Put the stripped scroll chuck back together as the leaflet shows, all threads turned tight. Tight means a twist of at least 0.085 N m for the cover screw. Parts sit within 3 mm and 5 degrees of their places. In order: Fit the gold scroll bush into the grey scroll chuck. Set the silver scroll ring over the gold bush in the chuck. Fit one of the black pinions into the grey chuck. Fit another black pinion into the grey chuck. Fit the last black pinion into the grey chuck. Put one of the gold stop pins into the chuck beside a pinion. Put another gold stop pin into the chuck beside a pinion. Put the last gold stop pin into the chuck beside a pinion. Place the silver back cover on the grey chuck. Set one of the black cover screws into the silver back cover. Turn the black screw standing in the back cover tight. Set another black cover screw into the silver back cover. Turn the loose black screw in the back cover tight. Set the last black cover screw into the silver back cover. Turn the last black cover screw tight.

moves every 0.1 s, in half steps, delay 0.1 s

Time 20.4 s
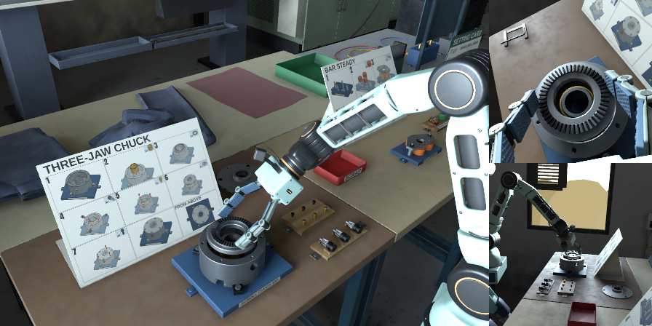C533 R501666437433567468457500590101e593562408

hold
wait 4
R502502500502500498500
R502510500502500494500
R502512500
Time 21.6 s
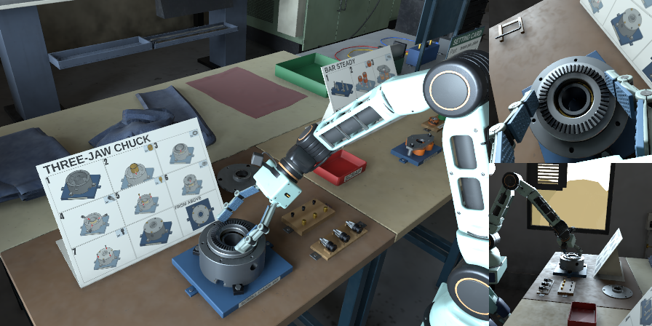C533 R501670437435569469457500590101e591563410

R502504500
R502504500
R502504500
hold
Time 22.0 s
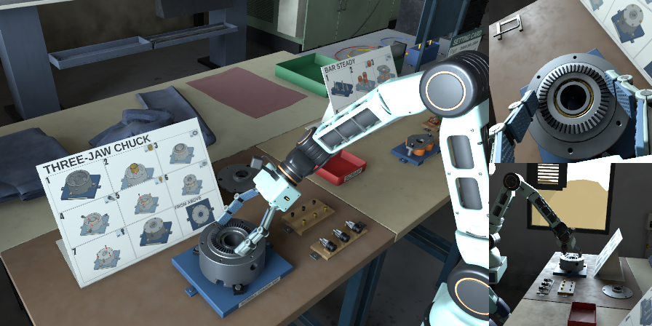C533 R501672437435569469457500591101e590564410

hold
hold
R502500500500500500510
R502500500500500500506
hold
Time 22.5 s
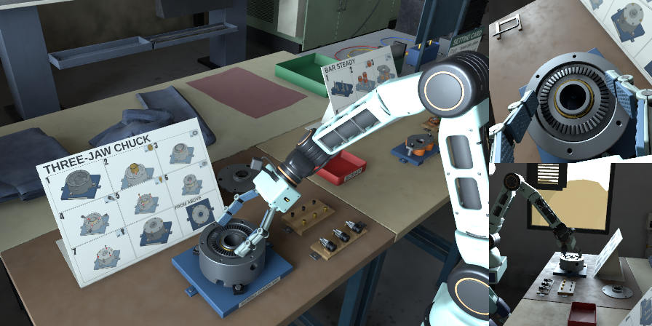C533 R500672437435569469458500591105e590564411

hold
hold
hold
hold
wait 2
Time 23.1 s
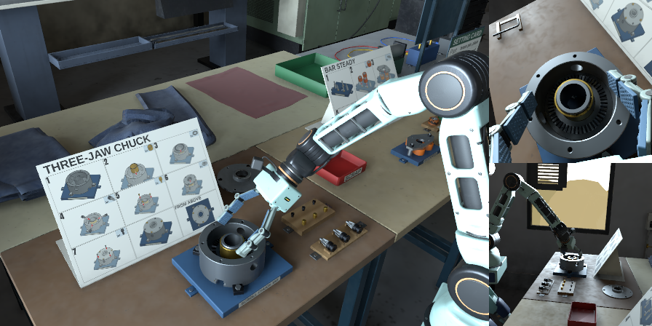C533 R501672437435569469458500591107e590564411

R500502500
hold
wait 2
R514484503506490498500
R532472506510480499483
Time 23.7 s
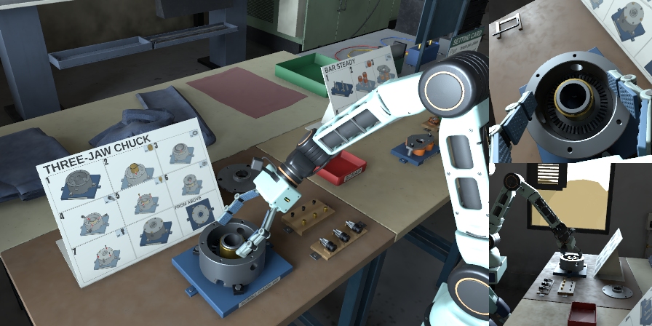C533 R501672437435570469457500590107e590563410

R554476511518464497500
R567492512526450493463
R577498514532440494500
R587500515534432492463
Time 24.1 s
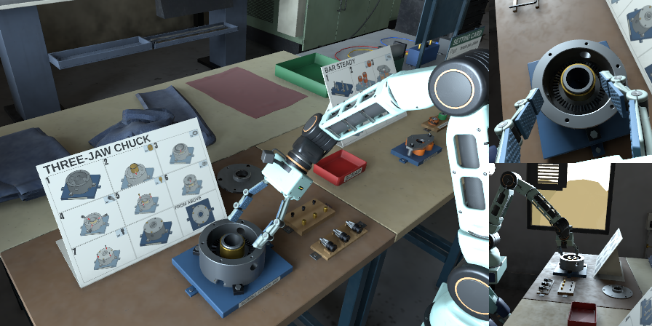C533 R513668439448577464432488572074e594562409

R593504519534430492500
R597508519536430492467
R599514519539428490500
R599522519539426490500
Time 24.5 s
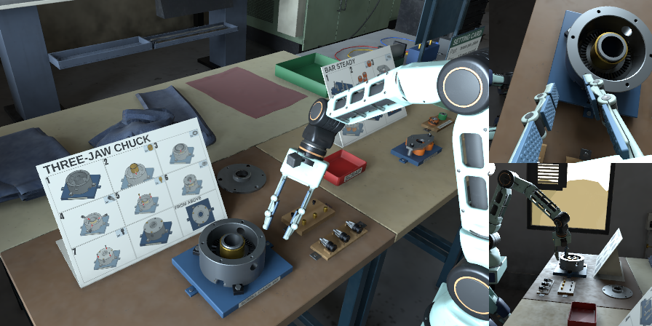C533 R534669443471589465405479525028e598560406

R599536521539422490500
R603546521541420488500
R597548521541424490500
R581546518536432492500
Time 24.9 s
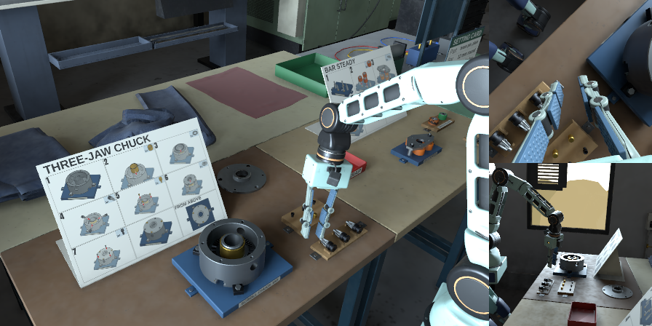C533 R555677448493598483407487465027e603558400

R561538513528448491500
R540526508518466493500
R518512503508482496500
R506504500
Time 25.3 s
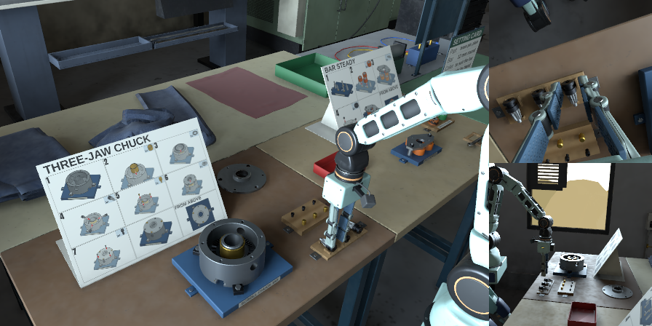C533 R567684451500600499424499435027e606557397

hold
hold
R500516500
R502532500502500500500
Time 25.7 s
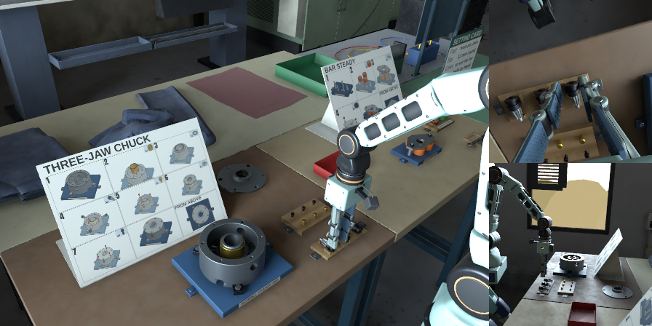C533 R567684451500600500425500434027e606557397

R502536500
R500528500
R500516500
hold
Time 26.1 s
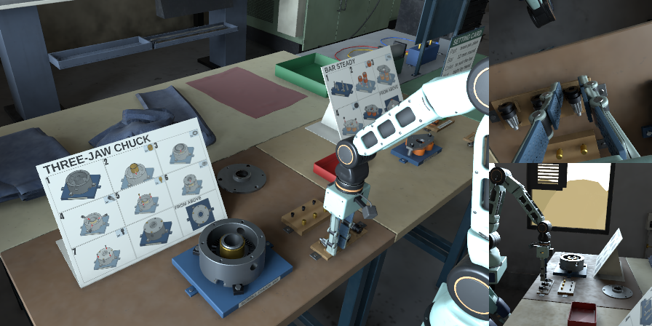C533 R567691451500600500425500434027e602558401

hold
R500500500500500500481
hold
hold
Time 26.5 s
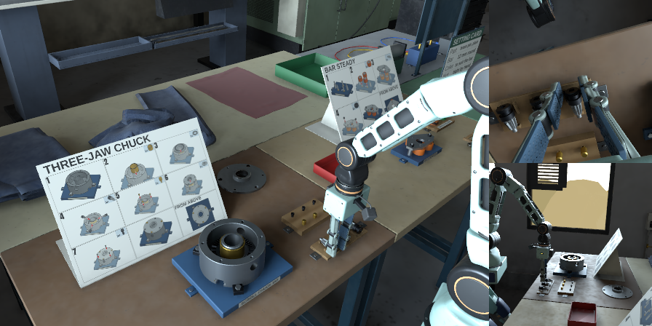C533 R567691451500600500425500434026e603558401

hold
hold
hold
R496482498
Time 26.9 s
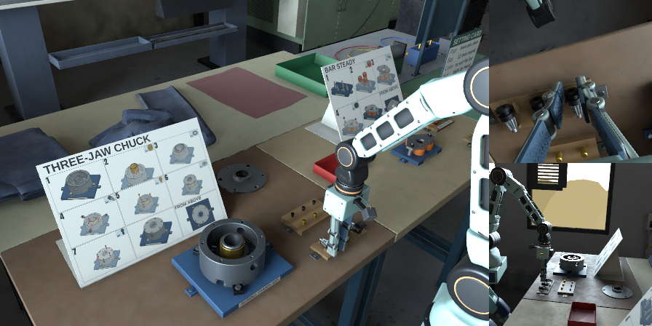C533 R567691450500600500425500434021e602558401

R490462491
R473448475
R456446458
R437458441
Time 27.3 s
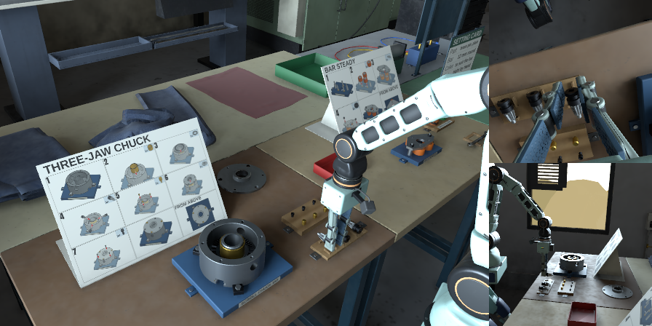C533 R563683447500600501425500434021e606557396

R426476430
R420490424
R418496424
R420500424
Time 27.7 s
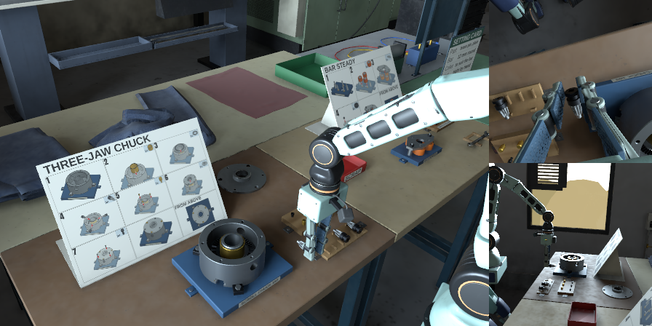C533 R545678430501600501425501434021e605556391

R420502424
R426500430
R431500436
R448500451498500502500
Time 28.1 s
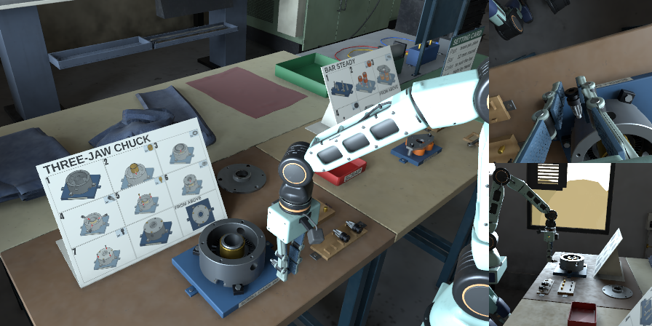C533 R529678414501600501425501434021e597558392

R466500466
R483500483
R494500496
hold
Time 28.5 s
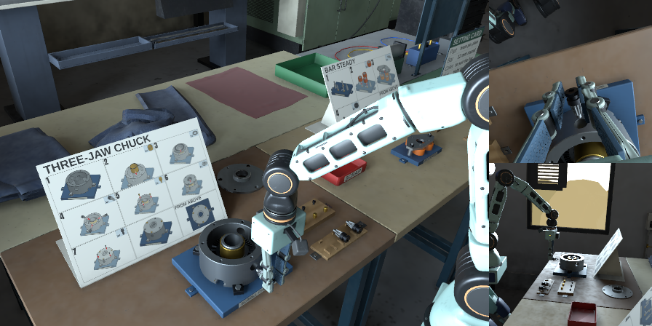C533 R524678410500600500425500434021e594558392

hold
hold
hold
R489498513
R479498527
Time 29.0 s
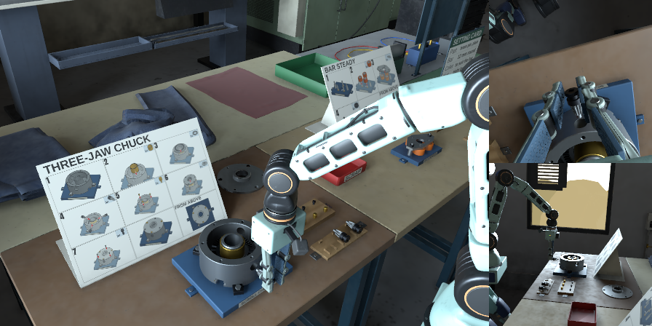C533 R524678410500600500425500434021e594559393

R474500531
R477500527
R481498521
R485500519
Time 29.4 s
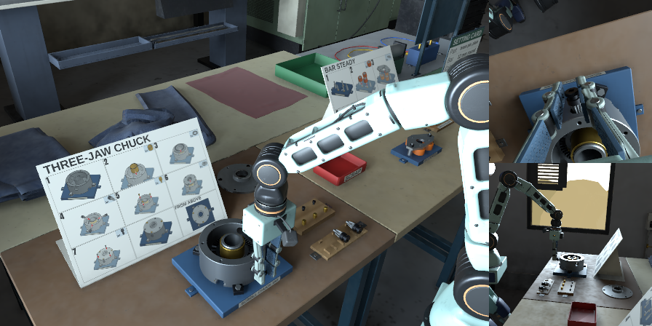C533 R519678416500600500425500434021e589560396

R485500517
R485500515
R491500510
R498500504
